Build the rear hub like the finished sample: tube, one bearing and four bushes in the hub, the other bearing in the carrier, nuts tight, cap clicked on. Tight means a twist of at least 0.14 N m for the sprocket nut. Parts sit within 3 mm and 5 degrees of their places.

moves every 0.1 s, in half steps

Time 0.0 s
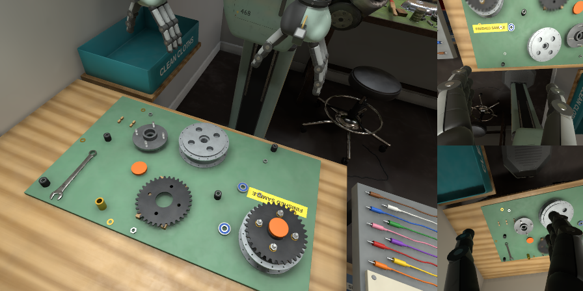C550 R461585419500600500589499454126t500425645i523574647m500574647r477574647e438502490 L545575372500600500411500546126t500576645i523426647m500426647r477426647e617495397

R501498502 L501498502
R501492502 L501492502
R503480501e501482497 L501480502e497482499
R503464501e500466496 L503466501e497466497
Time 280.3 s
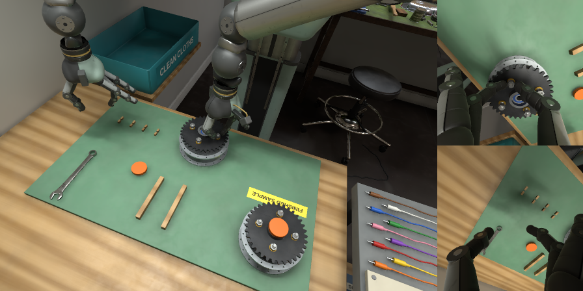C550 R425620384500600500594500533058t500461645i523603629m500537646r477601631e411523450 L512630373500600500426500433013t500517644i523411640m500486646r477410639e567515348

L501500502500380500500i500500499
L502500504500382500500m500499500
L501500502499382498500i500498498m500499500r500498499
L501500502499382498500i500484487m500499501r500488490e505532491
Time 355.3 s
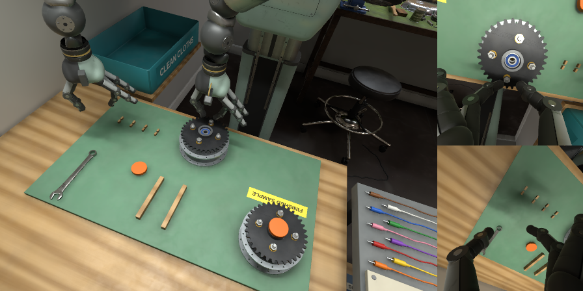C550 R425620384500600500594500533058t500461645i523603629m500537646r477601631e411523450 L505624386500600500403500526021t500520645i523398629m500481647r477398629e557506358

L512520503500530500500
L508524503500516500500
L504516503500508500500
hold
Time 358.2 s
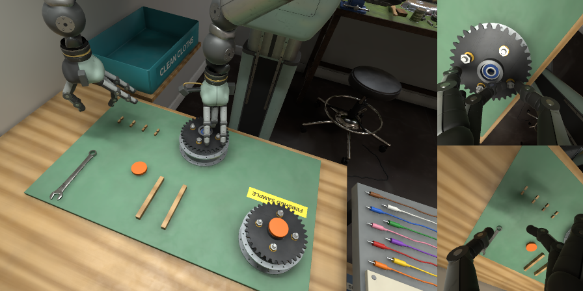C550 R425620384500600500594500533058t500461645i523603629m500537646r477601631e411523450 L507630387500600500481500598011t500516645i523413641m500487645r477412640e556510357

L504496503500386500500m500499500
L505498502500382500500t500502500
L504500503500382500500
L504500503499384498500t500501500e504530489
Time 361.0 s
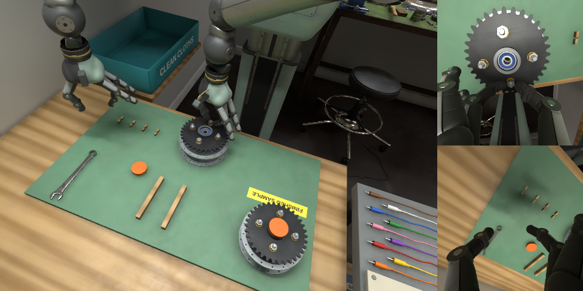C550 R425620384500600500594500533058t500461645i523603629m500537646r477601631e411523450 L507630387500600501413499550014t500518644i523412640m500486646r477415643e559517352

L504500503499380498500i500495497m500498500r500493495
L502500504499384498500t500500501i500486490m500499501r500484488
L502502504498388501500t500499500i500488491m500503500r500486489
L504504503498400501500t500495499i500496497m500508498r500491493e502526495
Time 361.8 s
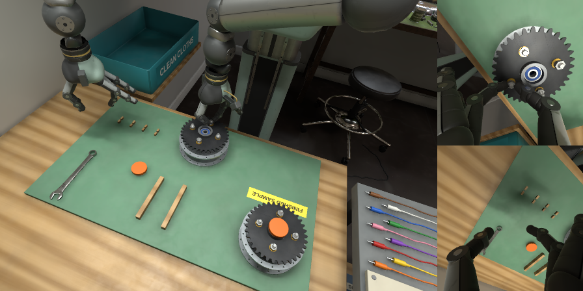C550 R425620384500600500594500533058t500461645i523603629m500537646r477601631e411523450 L507631387500600500414500448009t500516644i523405636m500490645r477408638e561526349

L504500500500616500500t500493498m500509497
L504498498500618500500t500492497m500510496
L502498499500618500500i500504502r500501500
L502500499501618502500i500504503r500501500e490464516
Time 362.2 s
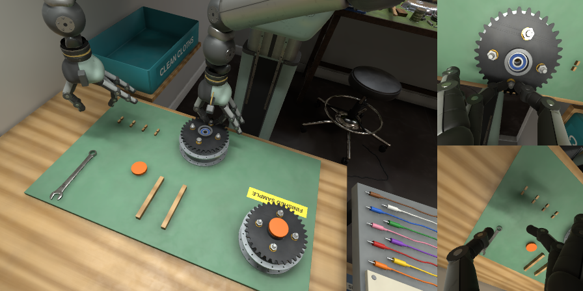C550 R425620384500600500594500533058t500461645i523603629m500537646r477601631e411523450 L507631387500600500405500533008t500516644i523412640m500490645r477411640e559520352

L502498499501618502500i500505503
L500498500500618500500i500503502r500504502
L500498500500614500500i500500499r500506503
L500498500501602502500t500494498i500499499m500508497r500504502
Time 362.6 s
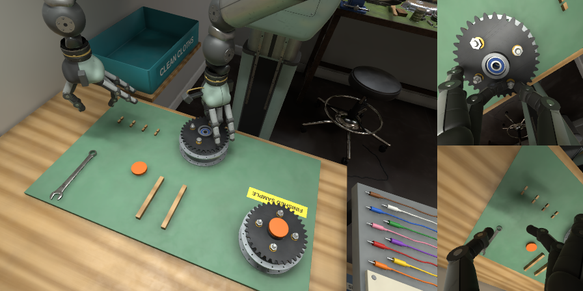C550 R425620384500600500594500533058t500461645i523603629m500537646r477601631e411523450 L507631387500600500464500593008t500515644i523416643m500489645r477415642e556512356

L501496502501568502500t500498499i500499500m500503499r500499499
L503494501500522500500t500501500m500501500r500496498
L503494501500460500500i500501501m500500499r500496498
L504496503500408500500t500501500m500500499
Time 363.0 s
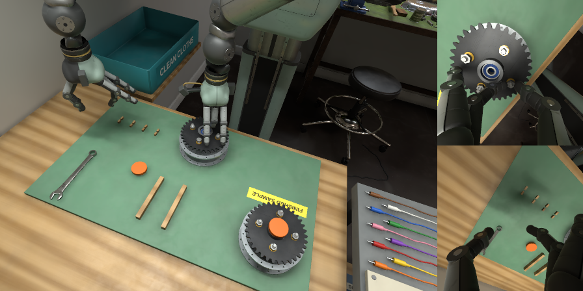C550 R425620384500600500594500533058t500461645i523603629m500537646r477601631e411523450 L507630387500600500481500598011t500516644i523414642m500488646r477413641e556510357

L504504503500386500500t500501500m500499500
L504514503500392500500t500502500m500499500e504538485
L504512503500432500500
hold
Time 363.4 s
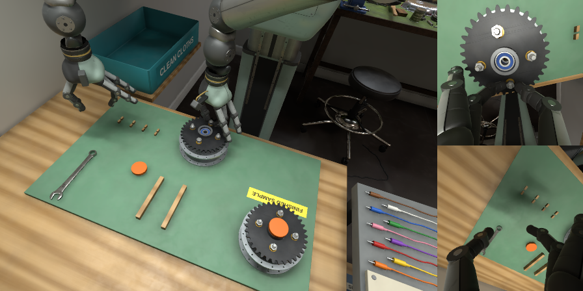C550 R425620384500600500594500533058t500461645i523603629m500537646r477601631e411523450 L507631387500600501421499562013t500517643i523415642m500487645r477412640e558517353

L502506499497496499500t500502501
hold
L504506498500500500500t500503501
L504506498
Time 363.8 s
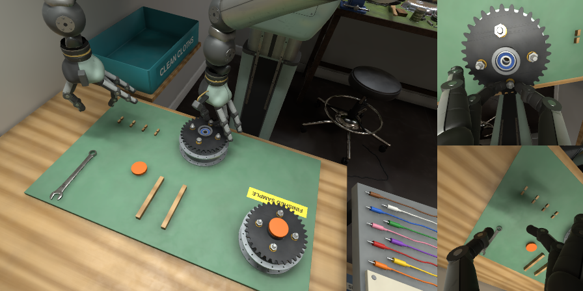C550 R425620384500600500594500533058t500461645i523603629m500537646r477601631e411523450 L507631387499600501420499560013t500517643i523415642m500486645r477412640e558517353

hold
L502504499499494498500t500504501
L502498499499452498500t500504502
L502492499497408499500
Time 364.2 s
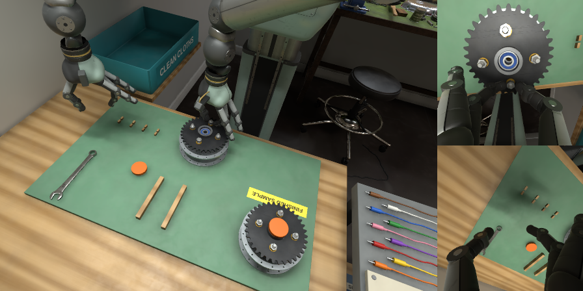C550 R425620384500600500594500533058t500461645i523603629m500537646r477601631e411523450 L507631387500600501412500547015t500519644i523415642m500487645r477412640e558518352

L502492499497388499500
L504496503500384500500t500500501i500483487m500498502r500485489
L504502503500386500500t500499500m500499501e505532491
L504504503500400500500t500495499i500488490m500505499r500491493
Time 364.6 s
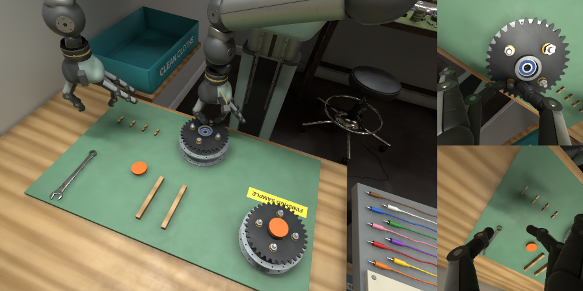C550 R425620384500600500594500533058t500461645i523603629m500537646r477601631e411523450 L507630387500600500406500465018t500521645i523403634m500485647r477401633e561525349

L502502504500432500500t500492497i500500499m500511496r500501500
L502502499499474498500t500490497i500506505m500514495r500506505
L504502498499536498500i500506505r500506505
L504500498498590501500i500507505r500506505
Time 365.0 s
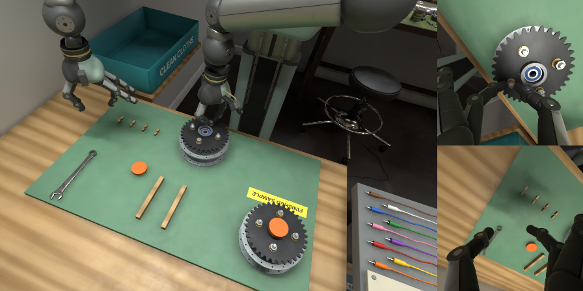C550 R425620384500600500594500533058t500461645i523603629m500537646r477601631e411523450 L506631387500600500415500448009t500516644i523405635m500489645r477404635e560527349

L504500498501616502500t500493498i500507505m500512495r500507505
L504500498501622502500i500507504
L503500496500618500500i500507504r500504503e488462517
L501500497500618500500i500507504r500504502
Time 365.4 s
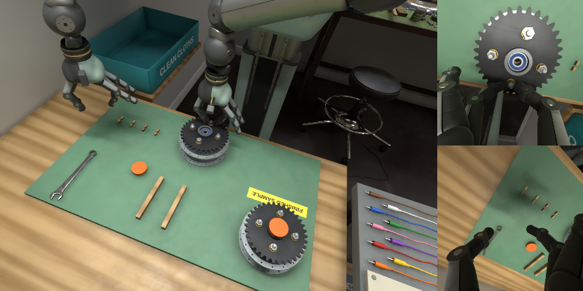C550 R425620384500600500594500533058t500461645i523603629m500537646r477601631e411523450 L507631387500600500405500532008t500515644i523413641m500489645r477410639e559520352

L502500499500620500500i500507504
L502500499501618502500
L500500500501612502500i500504502r500504502
L500498500500604500500t500495498i500502501m500509496
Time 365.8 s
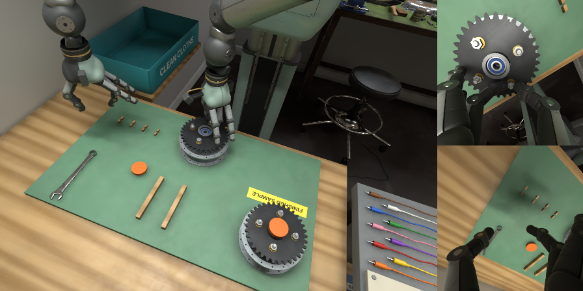C550 R425620384500600500594500533058t500461645i523603629m500537646r477601631e411523450 L507631387500600500463500593008t500515644i523420644m500489645r477414642e557513356

L500496500500570500500t500498500i500499500m500503499r500501500
L500494500500524500500t500501500i500498499m500499500r500498499
L501494502500462500500
L503494501500408500500m500499500e508520485
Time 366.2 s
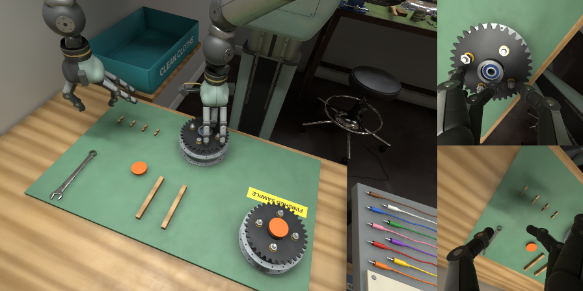C550 R425620384500600500594500533058t500461645i523603629m500537646r477601631e411523450 L506630387500600500481500598011t500517645i523419644m500488646r477414641e556511357

L504496503500386500500t500501500m500499500
L504498503500384500500t500502500m500499500
L504500503500382500500m500499500
L504500503498380501500t500501500
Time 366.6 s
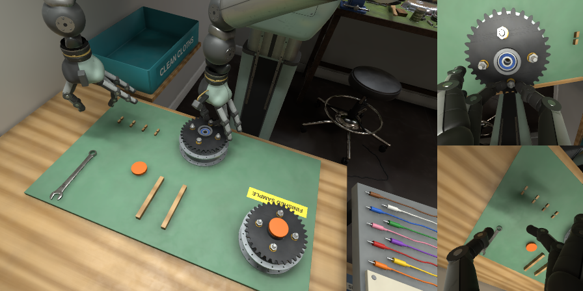C550 R425620384500600500594500533058t500461645i523603629m500537646r477601631e411523450 L507630387500600501413500550014t500518644i523419644m500487646r477414641e559517352

L504500503497380499500i500492495m500497500r500494496
L503502505499384498500t500499501i500479485m500498501r500483488e505530488
L502504504500386500500m500498501
L504504503500398500500t500499500m500500501
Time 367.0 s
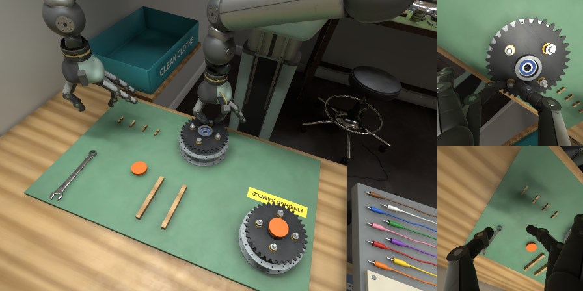C550 R425620384500600500594500533058t500461645i523603629m500537646r477601631e411523450 L507630387500600500406500465016t500518645i523402633m500484647r477400632e560525350

L503502501500434500500t500496500i500495496m500503500
Lt500497499i500499500m500505498r500499499
L504502498499536498500t500494498i500502502m500510496r500501501
L505502497500590500500t500492496i500506505m500513494r500505504
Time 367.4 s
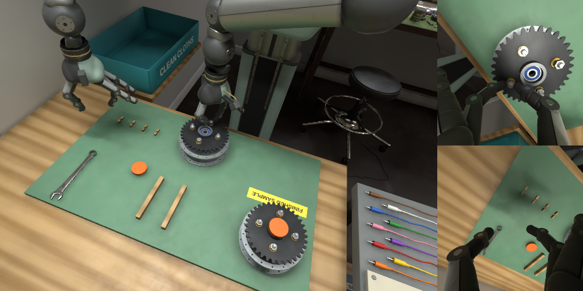C550 R425620384500600500594500533058t500461645i523603629m500537646r477601631e411523450 L506631387500600500414500449010t500515644i523398630m500488646r477400632e560527349

L504502500500614500500t500492497i500506505r500507505e490466512
L504500500500622500500t500492497i500506505r500507506
L504500498500622500500i500506505r500507505
L504500498501620502500i500507505r500507504
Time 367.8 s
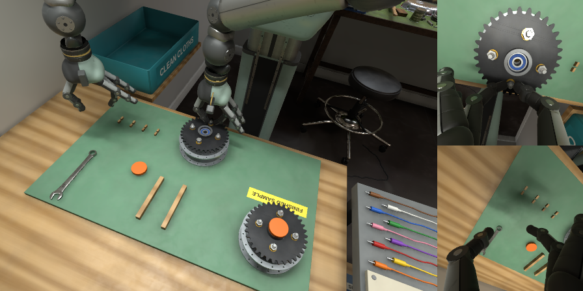C550 R425620384500600500594500533058t500461645i523603629m500537646r477601631e411523450 L507631387500600500405500532008t500514644i523405636m500489645r477408638e559520352

L504500498501620502500i500507505r500506504e489464519
L502500499500616500500i500506504r500506503
L502498499500612500500i500505503r500506503
L502498499500602500500t500494498i500502501m500509497r500503501
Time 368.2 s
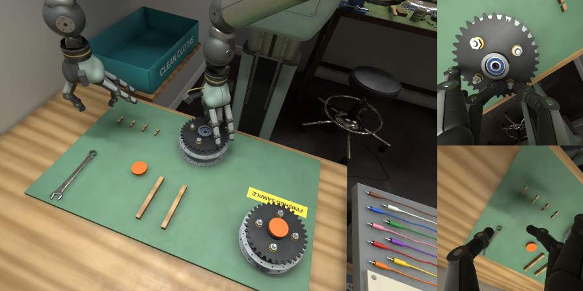C550 R425620384500600500594500533058t500461645i523603629m500537646r477601631e411523450 L507631387500600500464500593008t500515644i523413641m500489645r477416642e556512356

L502496499500568500500t500498499i500499499m500503499r500498499
L502494499500524500500t500501500i500497498m500499500r500496498
L500494500500462500500
L501494502500408500500m500499500r500498499
